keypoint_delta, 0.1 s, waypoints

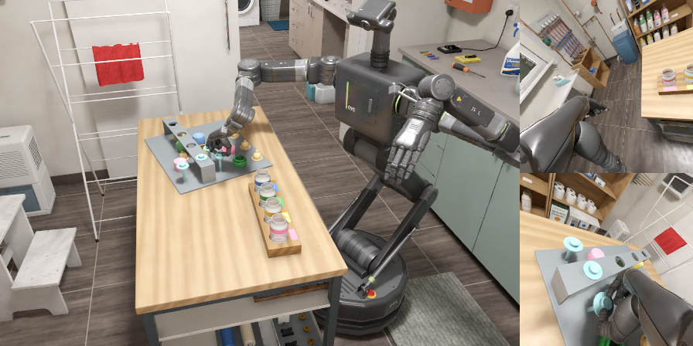R -174 871 1436, -1 100 0, -88 -1 48, 11, tips 18 27 107, 18 63 108, 6 43 75, -10 40 66, -22 39 60. L 363 633 967, 0 100 0, 65 0 76, 96, tips 15 12 123, 21 -106 124, 4 -106 125, -13 -107 122, -28 -104 102. Base. Camera 950, -1 55 83, 100 2 0

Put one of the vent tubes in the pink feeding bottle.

R499500501492500503512501493t500505497i501496497m500500497r500500497l501500497 L500500500500500500499500500 B500500500
